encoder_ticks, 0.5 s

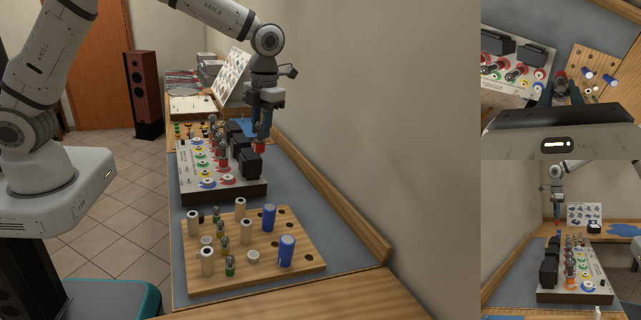R joints -6 30 85 0 65 -32, 641 63 257, 0 0 -100, 62 -78 0, 30. Torso joints 507. Base. Camera 589 -606 532, 0 88 -48, 100 1 3
1977,2391,3017,2046,2783,1684,30,507,0,0,2048

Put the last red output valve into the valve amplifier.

1927,2306,3159,2048,2727,1976,1,507,0,0,2048
